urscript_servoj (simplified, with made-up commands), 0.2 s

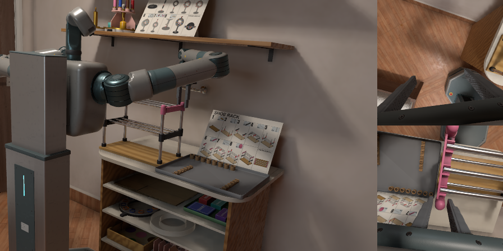R joints 112 41 -99 101 -73 92 62, 596 -221 307, 0 0 -100, 5 100 0, 37. L joints 93 84 -76 123 -80 104 -118, 419 481 260, 0 0 -100, 39 -92 0, 128. Torso joints 665. Base. Camera -956 -1132 602, 85 47 -22, 50 -86 8
right: servoj([1.9529, 0.7111, -1.7266, 1.7622, -1.2748, 1.6107, 1.0834])
right: rq_move(181)
left: servoj([1.6309, 1.4690, -1.3289, 2.1381, -1.4012, 1.8203, -2.0530])
left: rq_move(0)
set_torso([0.665])
set_base([0.000, 0.000, 0.0000])

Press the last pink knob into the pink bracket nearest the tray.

right: servoj([1.9501, 0.7083, -1.7271, 1.7520, -1.2763, 1.6113, 1.0761])
set_base([0.000, 0.000, -0.0003])
